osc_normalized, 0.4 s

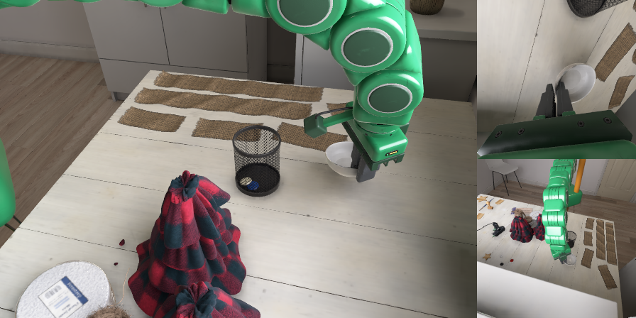R 452 713 70, -19 15 -97, -96 20 22, 10. Camera 807 307 546, -67 34 -66, 49 87 -5

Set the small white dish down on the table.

[0.005, 0.011, -0.222, 0.083, 0.149, -0.027, 1.00]
